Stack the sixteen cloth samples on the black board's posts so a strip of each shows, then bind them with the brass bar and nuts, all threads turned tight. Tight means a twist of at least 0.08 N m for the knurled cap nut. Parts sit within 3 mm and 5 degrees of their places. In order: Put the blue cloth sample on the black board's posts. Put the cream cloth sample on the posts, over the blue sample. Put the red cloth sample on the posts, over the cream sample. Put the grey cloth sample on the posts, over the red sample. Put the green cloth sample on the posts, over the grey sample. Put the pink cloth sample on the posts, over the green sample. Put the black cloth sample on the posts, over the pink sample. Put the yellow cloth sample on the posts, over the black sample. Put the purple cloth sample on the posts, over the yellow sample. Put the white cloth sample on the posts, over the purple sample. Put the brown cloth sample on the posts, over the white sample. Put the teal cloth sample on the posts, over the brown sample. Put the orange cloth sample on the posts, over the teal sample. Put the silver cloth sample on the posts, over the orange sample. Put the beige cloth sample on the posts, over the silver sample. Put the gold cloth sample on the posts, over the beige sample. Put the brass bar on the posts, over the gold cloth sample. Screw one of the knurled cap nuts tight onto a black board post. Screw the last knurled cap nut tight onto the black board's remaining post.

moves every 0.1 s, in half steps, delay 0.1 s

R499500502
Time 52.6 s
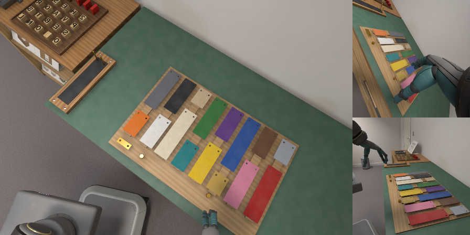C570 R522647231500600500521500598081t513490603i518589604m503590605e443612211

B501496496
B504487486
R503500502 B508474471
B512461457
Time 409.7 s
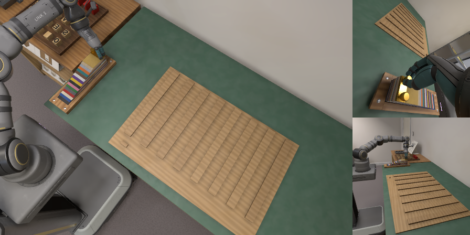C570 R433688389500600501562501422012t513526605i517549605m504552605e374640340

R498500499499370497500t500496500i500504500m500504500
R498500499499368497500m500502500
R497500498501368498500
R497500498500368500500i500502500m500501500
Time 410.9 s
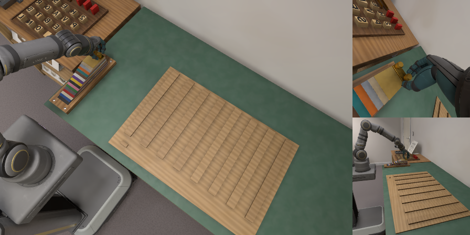C570 R431689387501600498521502598023t513522605i518557606m504557605e391607303

R503496502503376502500
R504498500503372502500
R504498500501370503500e569562564
R504498498501368503500
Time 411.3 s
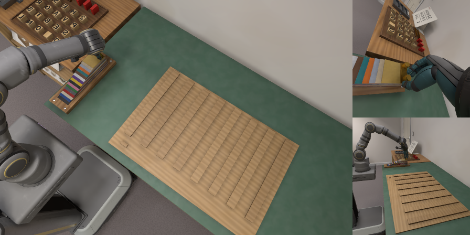C570 R431688388501600500450501586023t513522605i518557606m504557605e403614311

R504500498501368503500
R504500498501370503500
R506500499499374502500
R504502498499406502500
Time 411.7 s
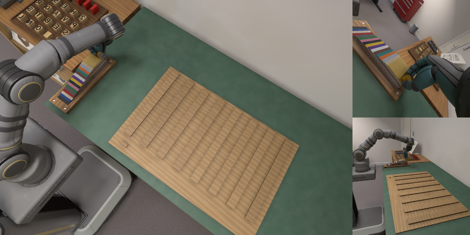C570 R432688387500600501403500525023t513522605i518557606m504557605e413630324

R502504497
R501504498500482500500
hold
R500500500
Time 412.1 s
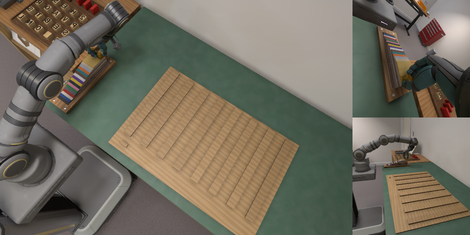C570 R432689387500600500400500492023t513522605i518557606m504557605e415637328

hold
hold
hold
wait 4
R500498500500494500500t500505500i500494500m500496500
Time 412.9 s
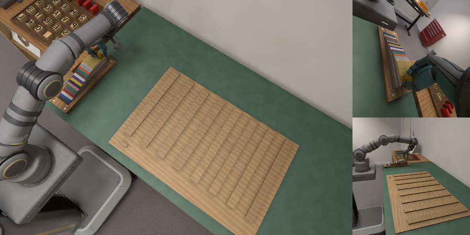C570 R432689387500600500400500492023t513522605i518557606m504557605e414637328

R500498500500490500500t500506500
R500500500i500493499m500496500
Rt500505500i500493499m500495500
R500500500500498500500t499500500i500498500
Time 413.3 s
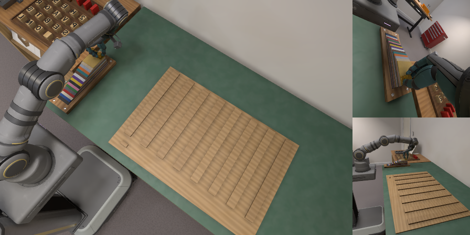C570 R432689387500600500401500488013t513527605i518551606m504553605e415638328

R500500500500506500500m500495500
R500500500500542500500t500505499i500497499m500500499
R500498500500586500500t501510497i500494498m500500499
R501498498500616500500t501511497m500500499e467396432
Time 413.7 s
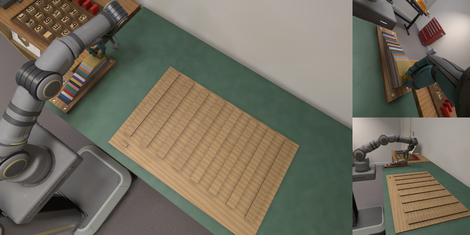C570 R432689388500600500400500501012t513527605i518550606m504551605e414636327

R498498499500628500500t501509497m500498499
R497498501502630501500t502509497i499493498
R497498501502630501500t502510497i499493497m500497499
R500498500502628501500t503512497i499492497
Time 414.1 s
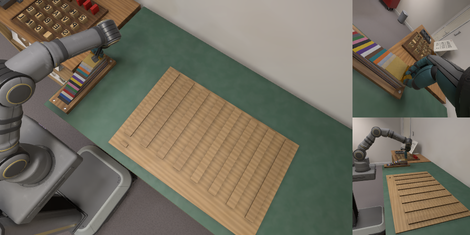C570 R431689388500600500436500577010t512528604i518549605m503551605e404615312

R500498500500628500500m500497499
R502498501500624500500
R503500499498618499500
R503500499500608500500
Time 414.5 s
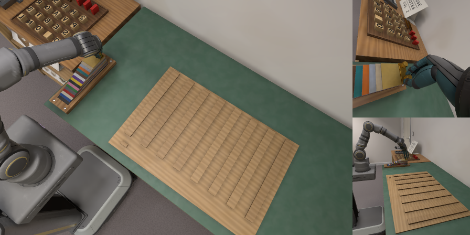C570 R431689388500600500498500600009t512529605i518549605m503551605e395609305

R502500501501600498500
R501500503501596498500
R502500504498598499500e410514543
R503500502498604499500t502509497m500495498
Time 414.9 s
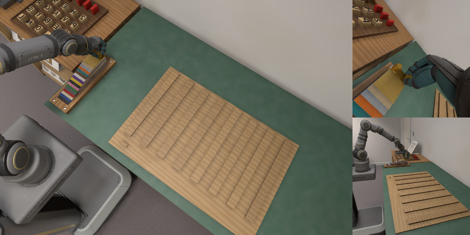C570 R431689388498600500562501578009t513530604i518550606m503552605e382607306

R505498503498614496500
R506496501499622494500
R506496501498628496500
R504496500498630496500
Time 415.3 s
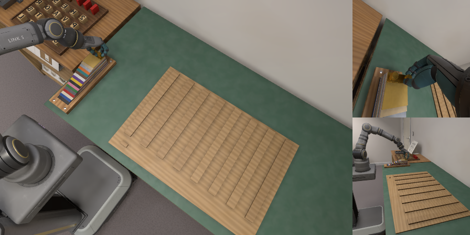C570 R432689389499600501598501518009t513529605i518549605m503551605e364617319

R504498500497630498500
R504498500498628499500
R504498498498628499500
R504498498498628499500
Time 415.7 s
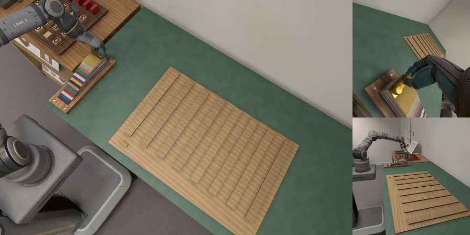C570 R432689389500600501582501443009t512528605i518549605m503550605e367634335

R502498497497602501500
R503498495499560502500
R502498497499522502500
hold
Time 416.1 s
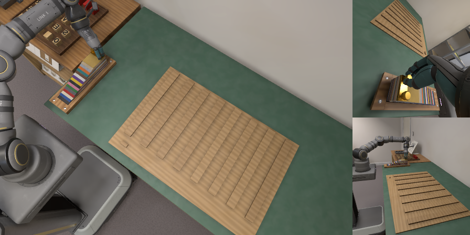C570 R432689389500600500549500413009t513528605i518549605m503550605e378642341

hold
R501498498500500500500t502509497i499494498m501498499
R501498498500506500500t501504499i499497499m500499500
R501498498500504500500t500499500i500501500m499500500
R501498498502466501500m500501500
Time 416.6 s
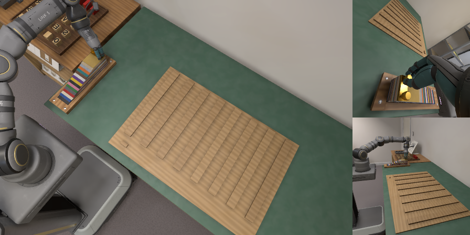C570 R432689388500600500547500412010t513528605i518549605m503551605e380643342

R500498500502420501500t500499500i500502500m500502500
R498496499500384500500t500498500i500502500m500503500e397424443
R498498499498372499500t500497500i500503500m500503500
R498498499499370497500t500495500i500505500m500504500
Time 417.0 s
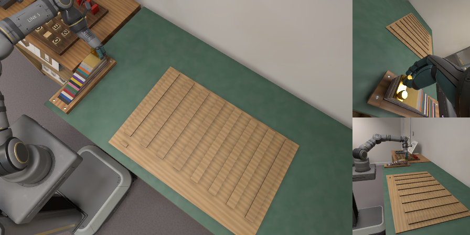C570 R432689389499600501576501435014t513526605i518551605m503553605e369636337

R498500499501370498500t500497500m501503500
R497500498501368498500
R497502498500368500500
R498502496500370500500
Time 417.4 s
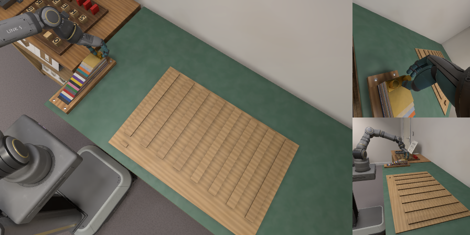C570 R432689389500600500599500517022t513522605i518556605m503556605e365616318

R499502497502376501500
R499498497502386501500
R501494498503396499500
R501492498503402499500
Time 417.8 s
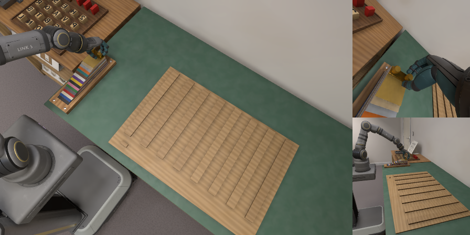C570 R431690388499600499562502579022t513522605i518556606m503557605e383607306

R503492499503402499500
R502492501504398500500
R502494501503390502500
R502496501503380502500
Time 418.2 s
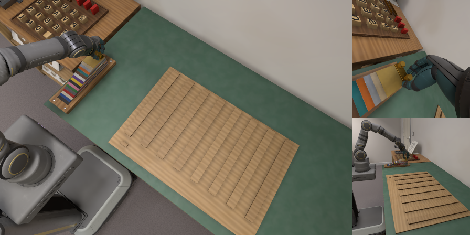C570 R431689388501600499507501600022t513522605i518556606m503557605e394608304

R503498499502374504500
R504498498501370503500e570558562
R504500498501370503500
R504500498501370503500
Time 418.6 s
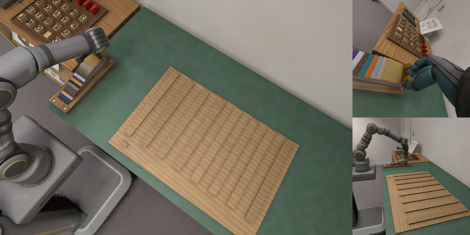C570 R431689388501600500444501583022t513522605i518556606m503557605e403613310

R506500499499370502500
R506500499499370502500
R504502498499398502500
R502502497499440502500
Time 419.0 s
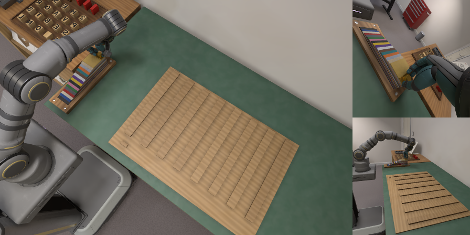C570 R432689388500600501400500509022t513522605i518556606m503556605e415634326

hold
hold
hold
R500500500500500500500t500502500i500499500
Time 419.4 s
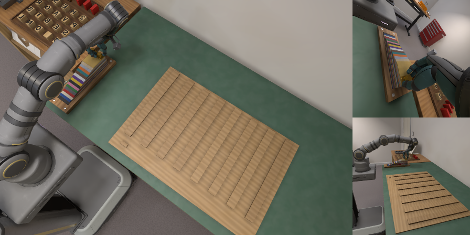C570 R432689387500600500400500492022t513522605i518556606m503556605e415637327

R500500500500494500500t500507500i500494500m500496500
R500500500500490500500
R502500501500490500500t500506500i500494500m500495500
Rt500500499i500494499m500495500
R500498500i500494499m500495500
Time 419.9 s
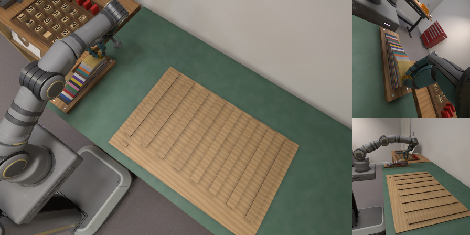C570 R432689387500600500401500488013t513527605i518551606m504553605e415638328

R501498498500508500500t500504499i499498499m500500499
R501498498500544500500t500510498i499497499m500500499
R500498500500586500500t501514497i499495498m500499499
R498498499500616500500t501514496i499492497m500497499
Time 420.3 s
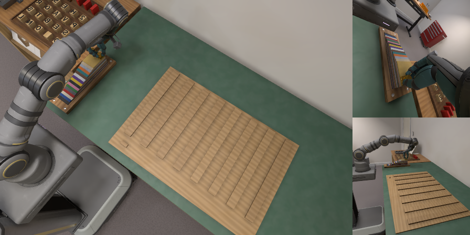C570 R432689387500600500400500494011t513527605i518550606m503552605e415636327

R497498501500628500500t501512496e451396427
R498498499500630500500m500496498
R500498500500630500500
R500498500500628500500
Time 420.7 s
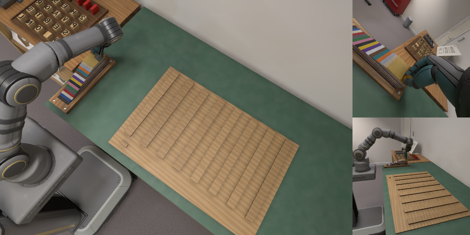C570 R431689388500600500429500570009t512529605i517549605m503552605e405615312

R502498501501628498500
R502498501501624498500
R503500499501618498500
R504500500500608500500
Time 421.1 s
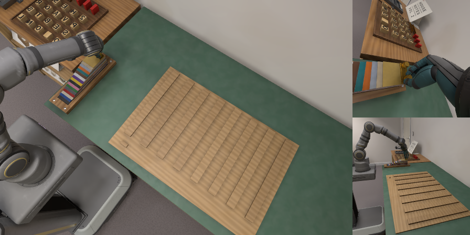C570 R431689388500600499488501599009t512529604i517549605m503552605e396608305

R503498502500598500500
R502500504500592500500
R501500503501596498500
R503500502501604498500e402526555
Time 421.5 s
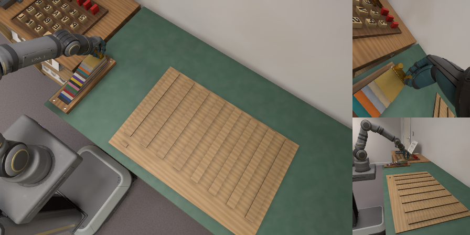C570 R431689388499600499549501587009t512530604i517549605m503552605e386606304

R506498501499614497500
R506496501498622496500
R507496500498628496500
R504498500499630497500
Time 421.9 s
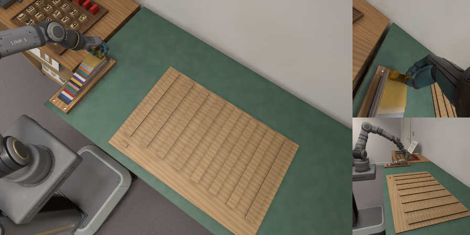C570 R431689389498600500592501539009t512530604i518549605m503552605e369612315

R503498499499630497500
R504498498498630499500
R504498498500630500500t503510497m501495498
R505498496500628500500
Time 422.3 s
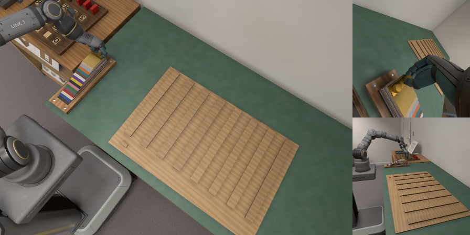C570 R432689389500600501593500462009t512529604i517549605m503552605e365628331

R503500495499604502500
R503500495499562502500
R502498497499526502500
hold
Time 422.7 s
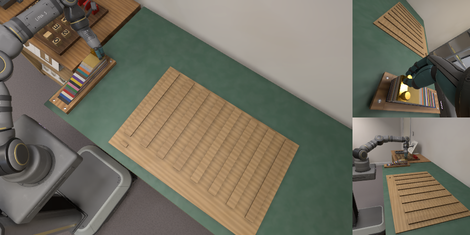C570 R432689389501600500551500414009t513529605i517549605m504551605e378641341

hold
hold
R501498498502506501500t500506499i500496499m500498500
R501498498502504501500t500501500i500500501m500499500
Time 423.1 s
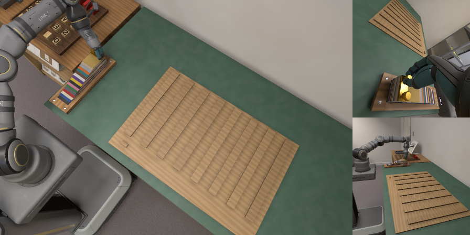C570 R432689388500600500549500413009t513529605i517549605m504551605e379642341

R501498498500466500500t500499500i500501500m500501500
R500498500500420500500t500499500i500502500m500502500
R498496499500384500500t500498499i500503499m500503499
R498498499500372500500t500497500i500503500m500503500
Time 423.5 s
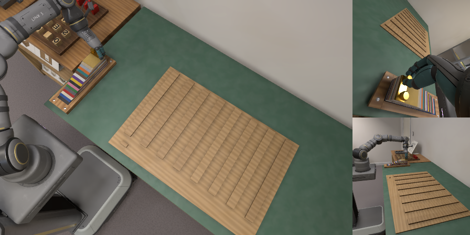C570 R432689389500600500569500428013t513526605i518551606m504553605e374639339

R498498499500370500500t500495499i500505500m500504500e442410415
R498500499501370498500t500496500m500502501
R497500498501368498500t500498500i500503500
R497500498501368498500
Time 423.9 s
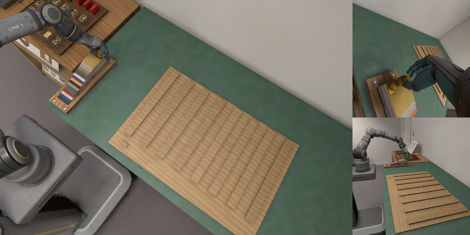C570 R432689389499600500600501497022t513522604i518556605m504557605e363623326

R497502498500370500500
R498502499500374500500
R499498497502384501500
R501494498503396499500
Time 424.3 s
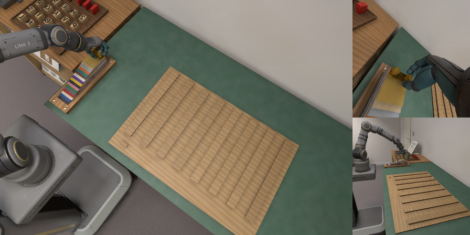C570 R431690388499600498567502574022t513522605i518556605m504556605e380608308

R504492498503404499500
R503494499503402499500
R503494499504398500500
R502494501503390502500
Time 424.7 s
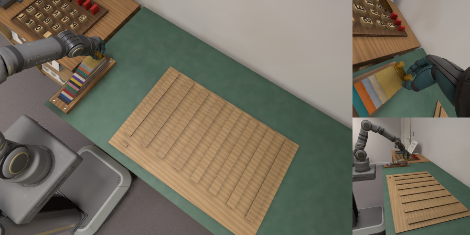C570 R431689388501600498514502599022t513522605i518556606m504556605e392607303

R502496501503382502500
R502496501502374504500
R503498499502370504500
R504498498501368503500e569572567
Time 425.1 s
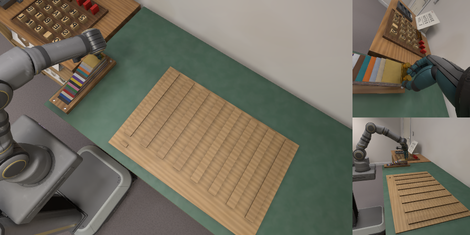C570 R431689388501600500453501588022t513522605i518556605m504556605e401611307

R504500498501370503500
R504500498499370502500
R504500498499370502500
R504502498499398502500m500501500
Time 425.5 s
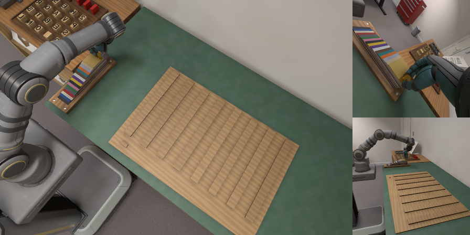C570 R432688388500600500404500528022t513522605i518556605m504556605e412624319

R503504499499440502500
hold
hold
hold
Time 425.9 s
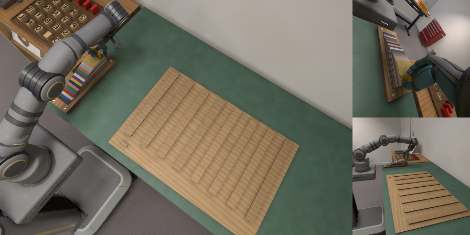C570 R432689388500600500400500492022t513522605i518556605m504557605e416637327

R501500498t500501500i500499500m500499500
R501500498500494500500t500506500i500494500m500495500
R501498498500490500500
R500498500500490500500t500506500i500494500m500495500
Rt500505500i500494500m500495500
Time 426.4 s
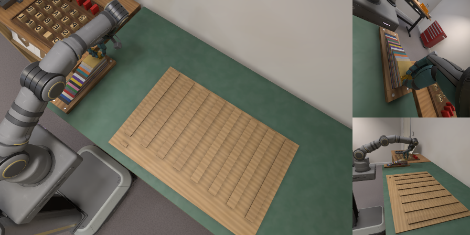C570 R432689387500600500401500488013t513527605i518551606m504552605e416639328

R501500498t499500500i500499500m500495500
R501500498500508500500t500504498i500497498m500499499
R500500500501544498500t500509497i500495497m500499498
R500500500500586500500t501510497i500494498
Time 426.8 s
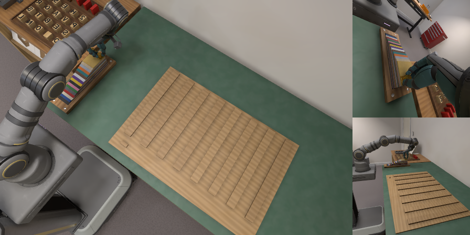C570 R432689387500600500400500490011t513527605i518550605m503551606e416638328

R498498499500616500500m500498499
R498498499500626500500m500497499e454398427
R497498501500628500500t501509497i499494498
R499498502500630500500t502510497
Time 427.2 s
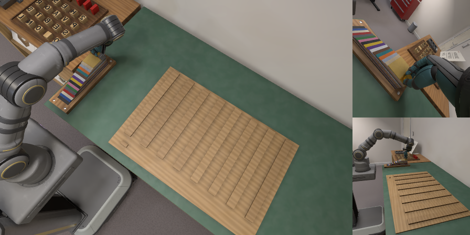C570 R431689388500600500416500554010t512528604i518549605m503551605e412623317

R500498500502630501500t502512497i499493498m500496499
R500498500500628500500
R502498501501624498500
R502500501498618499500
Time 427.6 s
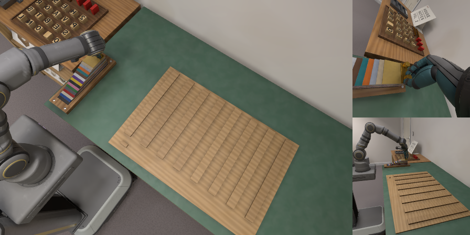C570 R431689388499600499479500598009t512529605i518549606m503551605e400610306

R502500501501608498500
R502500501501598498500
R501500503501592498500
R501502503500596500500
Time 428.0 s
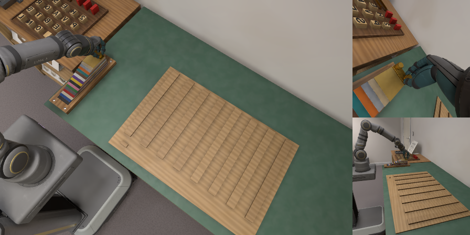C570 R431689388499600500549501587009t512529605i518550606m503551606e386606304

R503500502498602499500t503510497i499492497m501495498e407526555
R505500503498612496500
R506498501498620496500
R506498501498628496500
